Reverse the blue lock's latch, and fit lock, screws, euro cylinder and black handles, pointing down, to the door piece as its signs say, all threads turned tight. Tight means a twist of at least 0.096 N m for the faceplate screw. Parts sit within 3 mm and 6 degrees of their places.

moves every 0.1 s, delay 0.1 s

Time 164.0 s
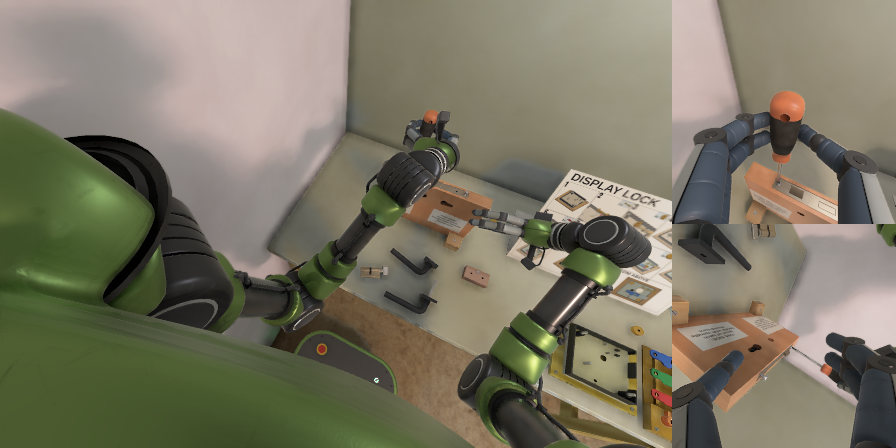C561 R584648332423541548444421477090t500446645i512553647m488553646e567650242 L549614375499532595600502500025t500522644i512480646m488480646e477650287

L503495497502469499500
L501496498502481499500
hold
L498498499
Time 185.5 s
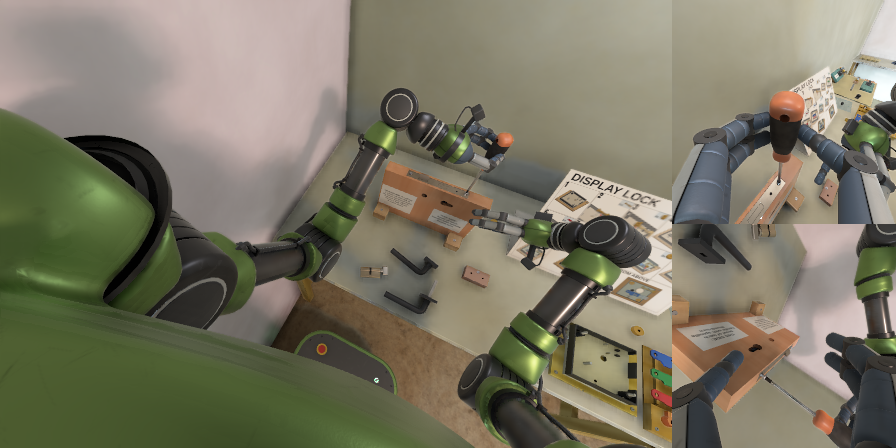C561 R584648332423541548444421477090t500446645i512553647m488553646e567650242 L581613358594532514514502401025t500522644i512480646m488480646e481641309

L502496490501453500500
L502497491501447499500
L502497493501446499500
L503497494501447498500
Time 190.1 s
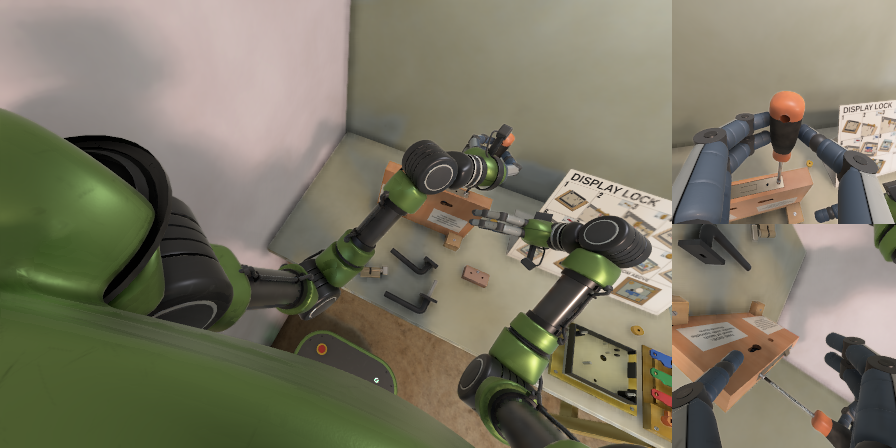C561 R584648332423541548444421477090t500446645i512553647m488553646e567650242 L583613357552535578583502444025t500522644i512480646m488480646e482648290

L505496495502448499500
L506496495502448499500
L505496496502454499500
L504495496502463499500
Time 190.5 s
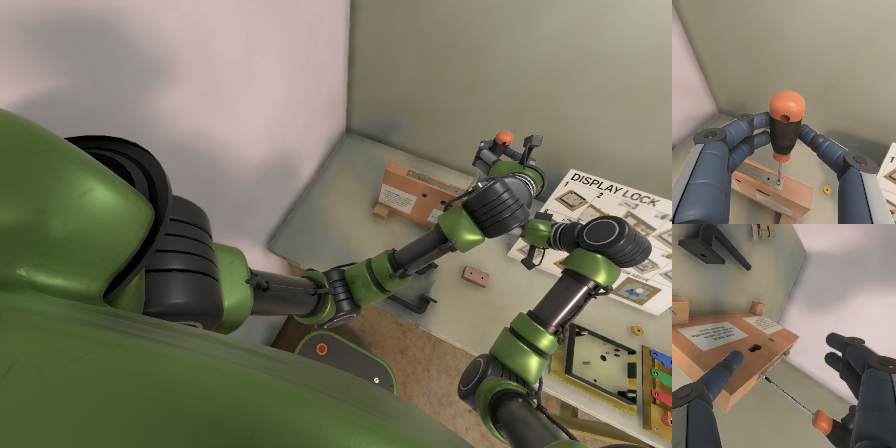C561 R584648332423541548444421477090t500446645i512553647m488553646e567650242 L584613357503534594600502496025t500522644i512480646m488480646e496642285

L502496497501476499500
L500496498501487499500
L498498499
hold
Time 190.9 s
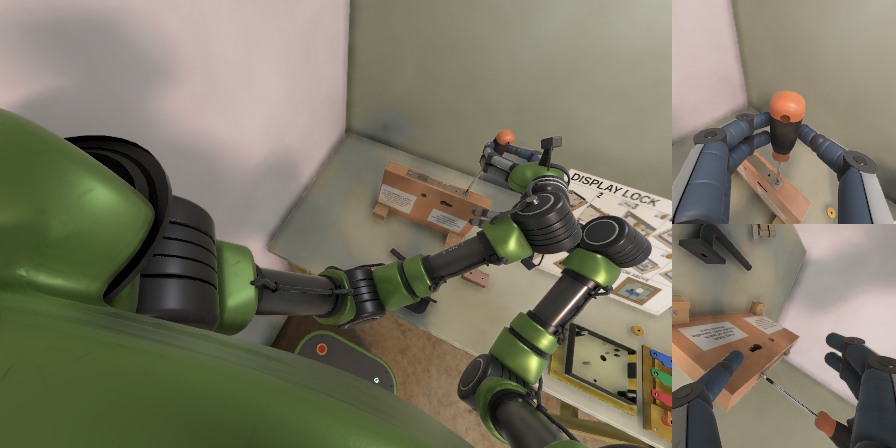C561 R584648332423541548444421477090t500446645i512553647m488553646e567650242 L584612356484533593599501517025t500522644i512480646m488480646e503637284

hold
hold
hold
L498503500
L498507500500502500500
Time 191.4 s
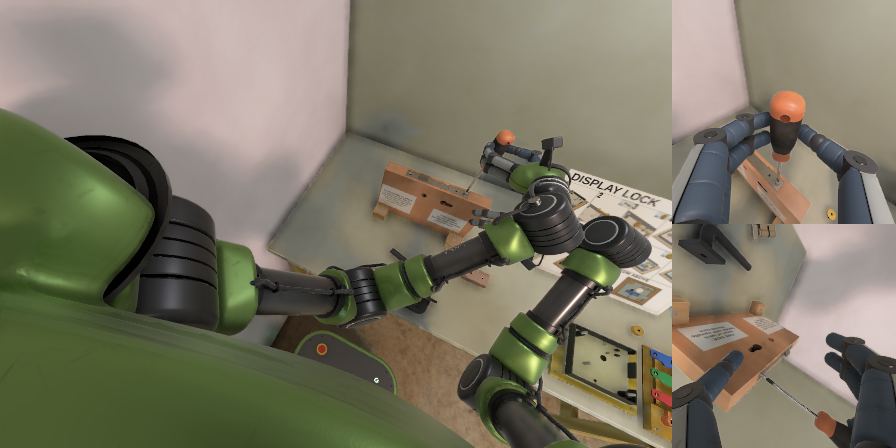C561 R584648332423541548444421477090t500446645i512553647m488553646e567650242 L584612356483532593599501517025t500522644i512480646m488480646e503637284

L496508500499513500500
L494505499499527501500
L491504500499539501500
L490504501500546500500
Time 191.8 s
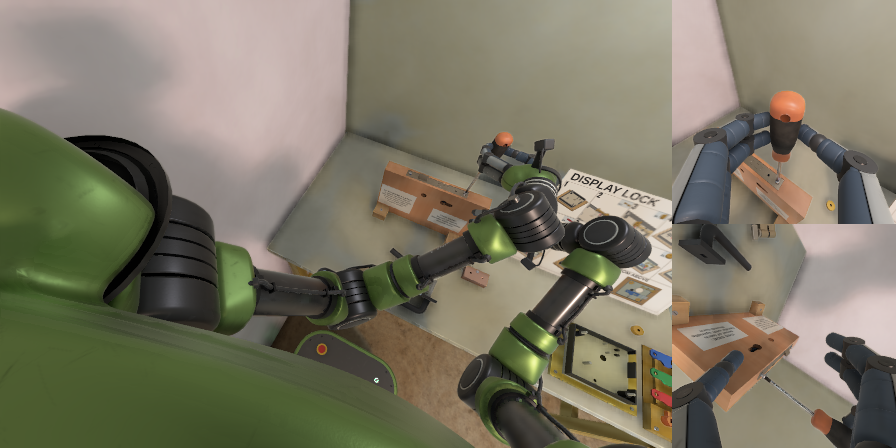C561 R584648332423541548444421477090t500446645i512553647m488553646e567650243 L584613357504533594600502495025t500522644i512480646m488480646e495642285

L490504502500549500500
L491504502500550500500
L492504502500550500500
L493504503500552500500
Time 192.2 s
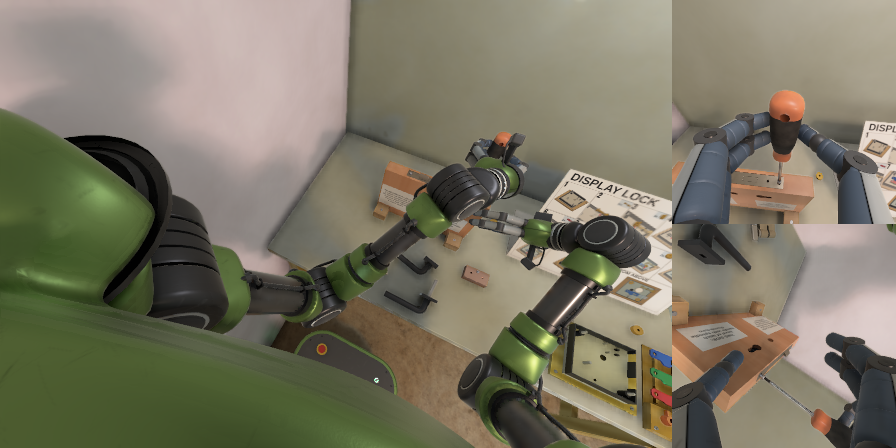C561 R584648332423541548444421477090t500446645i512553647m488553646e568650243 L583613357551533580584502446025t500522644i512480646m488480646e481648289

L493504505500556500500
L493503506500558500500
L494503507500556499500
L494501506500549499500
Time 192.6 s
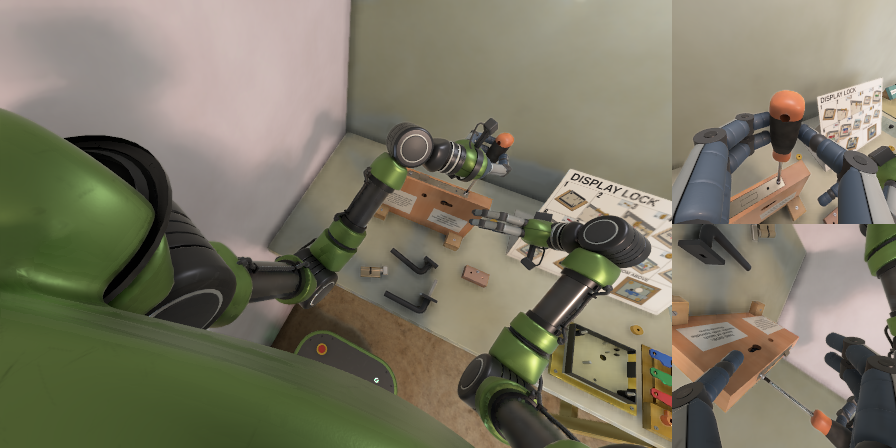C561 R584648332423541548443421477090t500446645i512553647m488553646e568650243 L583613358586533538539502408025t500522644i512480646m488480646e480645303

L495497504500534499500
L496494501500515500500
L499494497500489501500
L501495493500467501500
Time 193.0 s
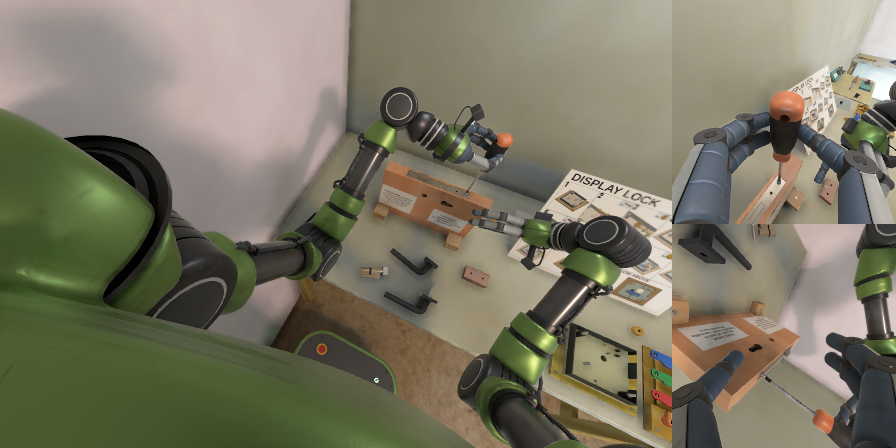C561 R584648332423541548444421477090t500446645i512553647m488553646e567650242 L582613358593533516517501401025t500522644i512480646m488480646e481641309

L502496491501453500500
L501497491501447499500
L502497492501446499500
L503497494501447499500
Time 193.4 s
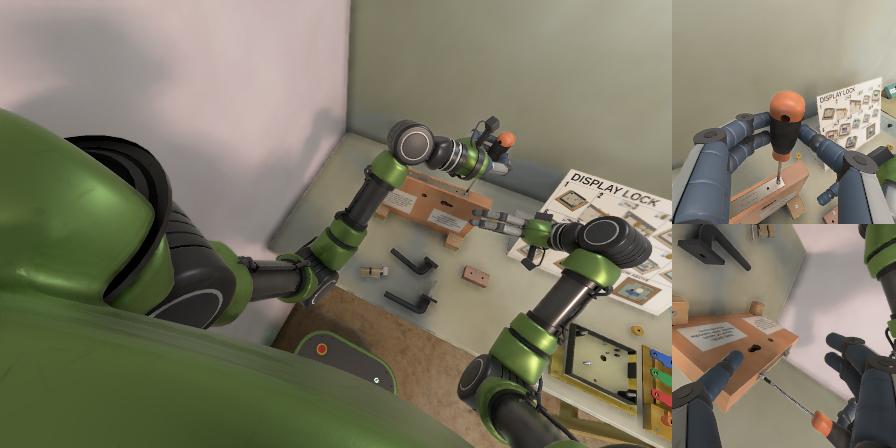C561 R584648332423541548444421477090t500446645i512553647m488553646e567650243 L583613357571534561564502423025t500522644i512480646m488480646e479647295

L503497495501448499500
L504496495502449499500
L505496495502448499500
L506496495502448499500
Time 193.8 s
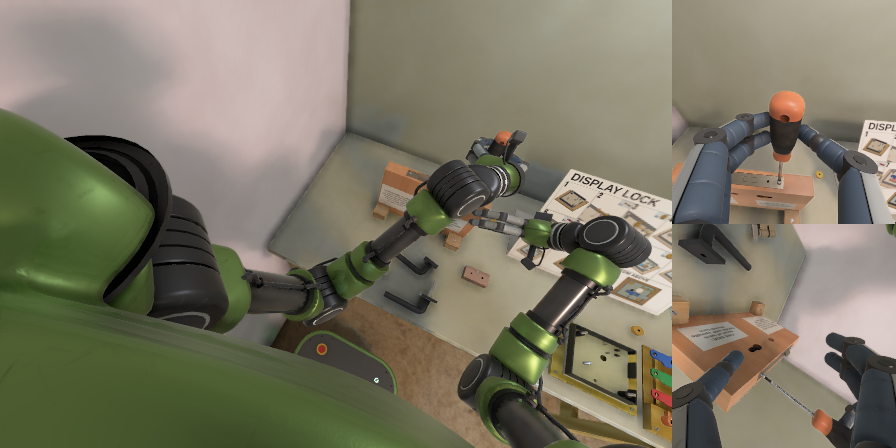C561 R584648332423541548444421477090t500446645i512553647m488553646e567650242 L583613357528534590595503469025t500522644i512480646m488480646e487646287

L505496496502454499500
L504496496502463499500
L501496497502476499500
L499496498501487499500
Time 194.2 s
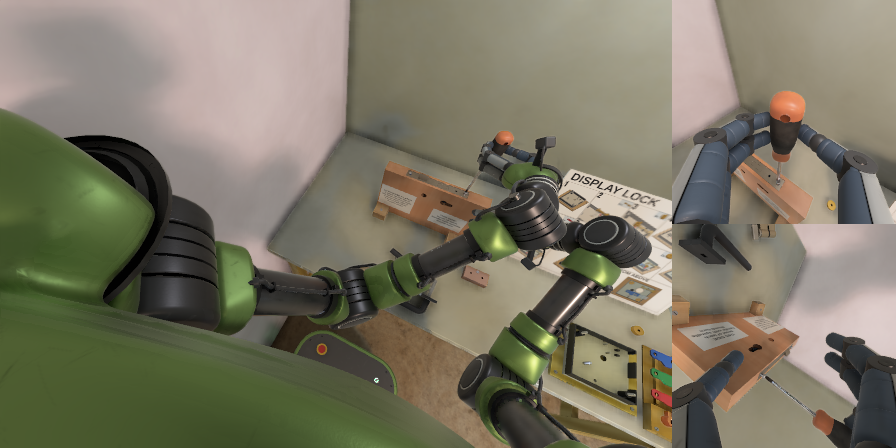C561 R584648332423541548444421477090t500446645i512553647m488553646e567650242 L584612357487533594599502513025t500522644i512480646m488480646e501638284

hold
hold
hold
hold
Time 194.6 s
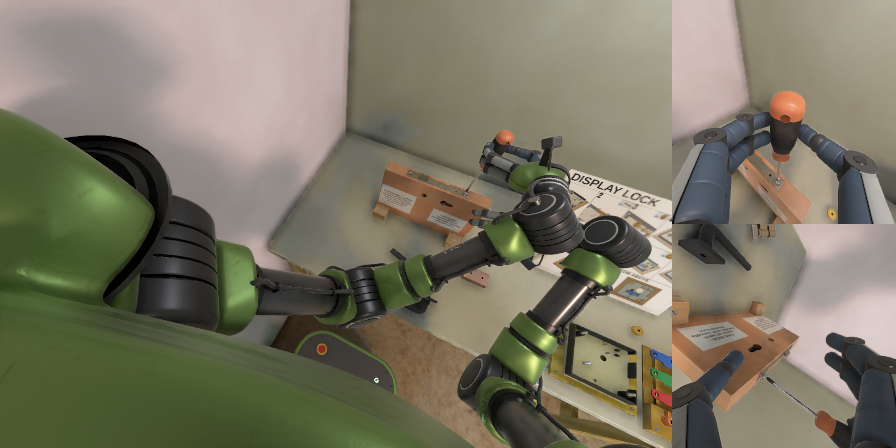C561 R584648332423541548444421477090t500446645i512553647m488553646e567650242 L584612356483533593598501517025t500522644i512480646m488480646e503637284

hold
L499504499
L498508499500502500500
L496508500500514500500
L494505500500527500500t500471486i500524489m500523491
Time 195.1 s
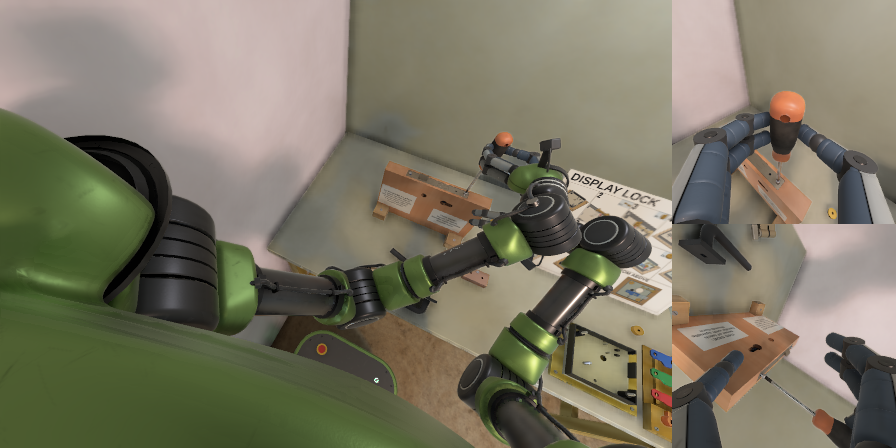C561 R584648332423541548444421477090t500446645i512553647m488553646e567650242 L584613356486533594599501514025t500522644i512480646m488480646e501639284

L492504500500539500500
L491504501500545500500
L491504502500549500500
L491504503500550500500
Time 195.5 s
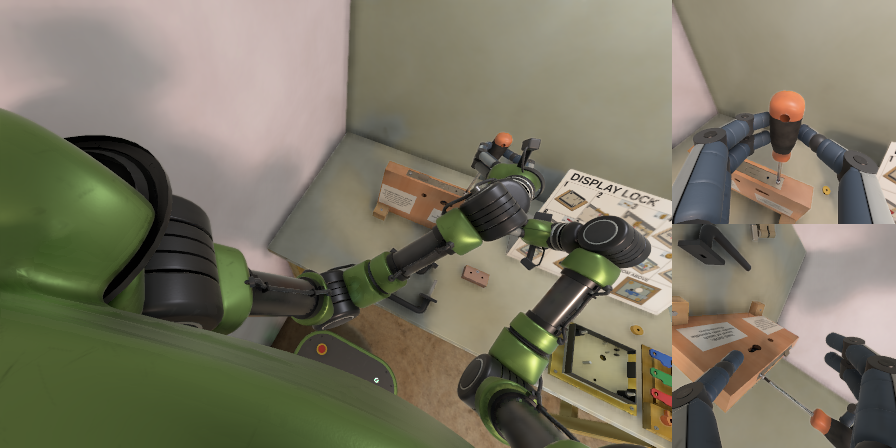C561 R584648332423541548444421477090t500446645i512553647m488553646e567650243 L583614357528533590595502470025t500522644i512479645m488480646e487646287

L492504503500551500500
L493504503500553500500
L493504504500556500500
L493503506500558500500
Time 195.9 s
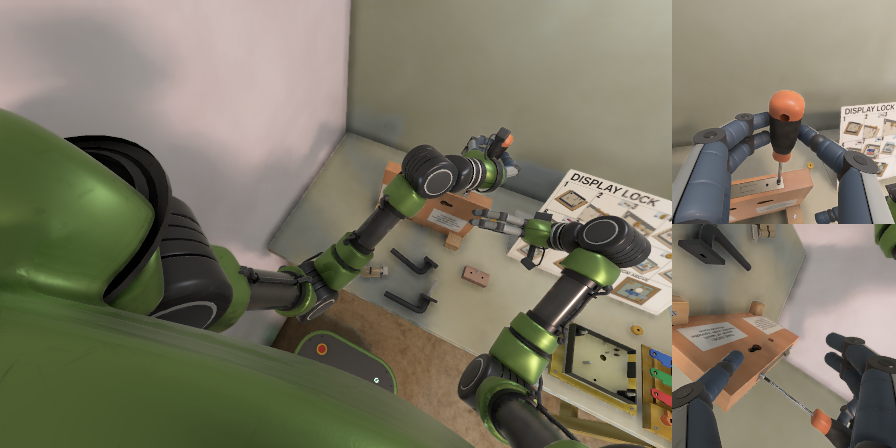C561 R584648333423541548444421477090t500446645i512553647m488553646e568650243 L583614358571533562565502424025t500522644i512479645m488480646e479648294

L494503507500556499500
L494501507500549499500
L495497505499534499500
L496494501500515500500
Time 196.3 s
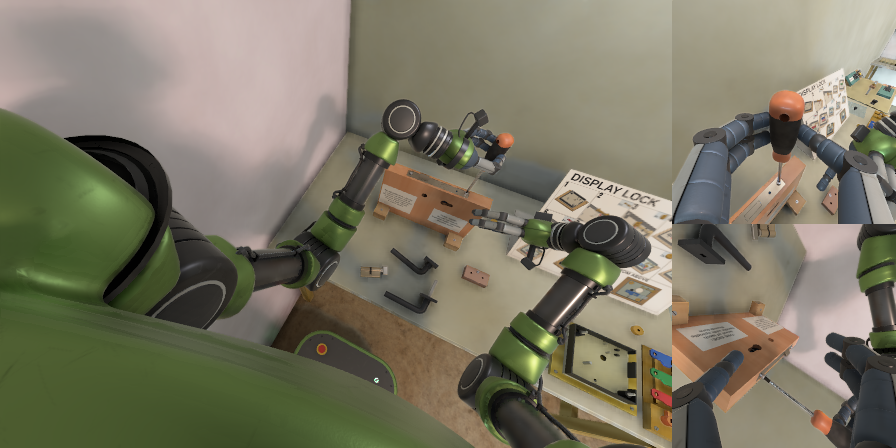C561 R584648332423541548444421477090t500446645i512553647m488553646e567650242 L582613358593532517517502401025t500522644i512479646m488480646e481641309

L499494497500489501500
L501494493500467501500
L502496490501453500500
L501497490501447499500
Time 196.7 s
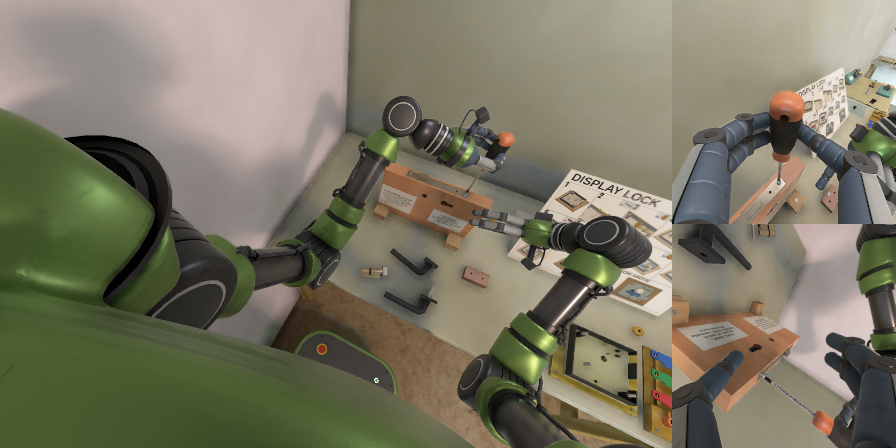C561 R584648332423541548444421477090t500446645i512553647m488553646e567650242 L582613357586534537539502408025t500522644i512479646m488480646e480645302

L502497492501446499500
L502497494501447498500
L503496495501448498500
L504496495502449498500
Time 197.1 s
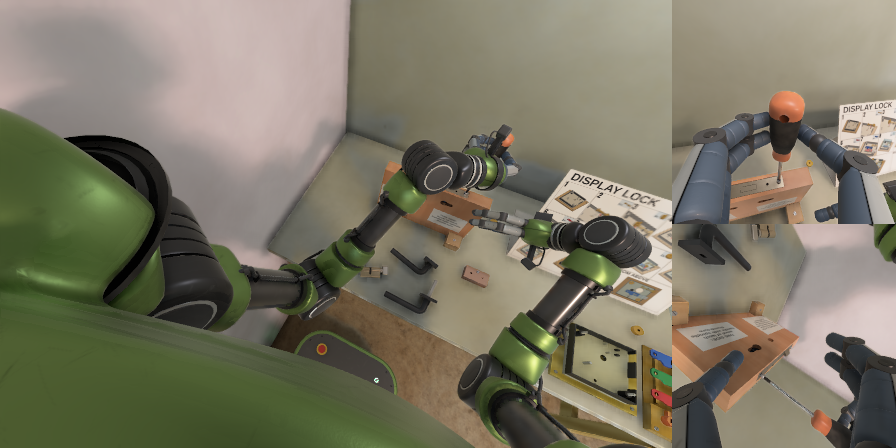C561 R584648332423541548444421477090t500446645i512553647m488553646e567650242 L583613357552535578583502444025t500522644i512479646m488480646e481648290

L505496495502448499500
L506496495502448499500
L506496496502454499500
L504496496502462499500
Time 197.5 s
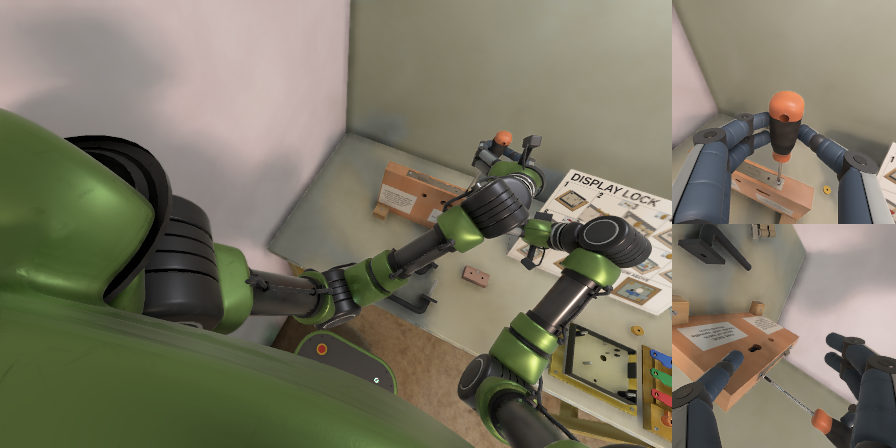C561 R584648332423541548444421477090t500446645i512553647m488553646e567650243 L584613357503534594600502496025t500522644i512479646m488479646e496642285

L502496497501475499500
hold
hold
hold
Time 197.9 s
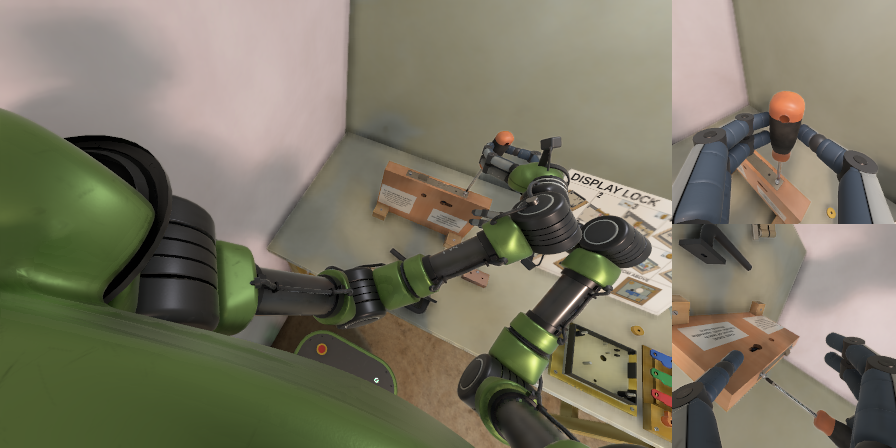C561 R584648332423541548444421477090t500446645i512553647m488553646e567650242 L584612356483533593599501517025t500522644i512479646m488479646e503637284

hold
hold
hold
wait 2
L498503500499500500500
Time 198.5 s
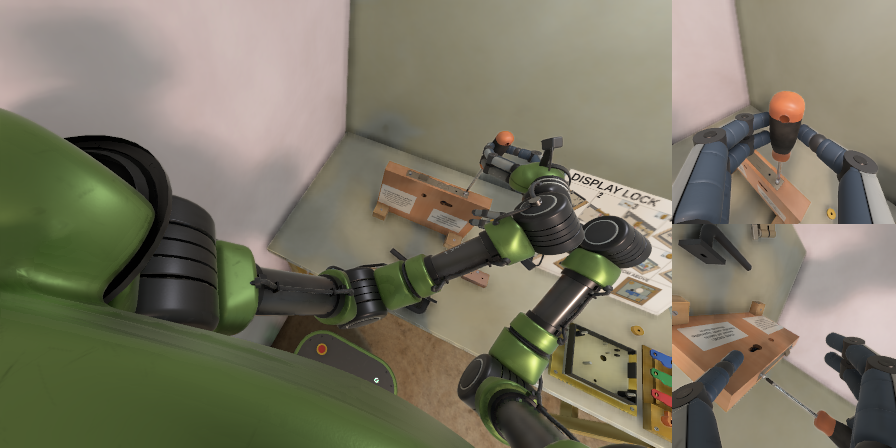C561 R584648332423541548444421477090t500446645i512553647m488553646e567650242 L584612356483533593598501517025t500522644i512479646m488479646e503637284

L497507500499502500500
L496508500499514500500
L494505500500527500500
L492504500500539500500
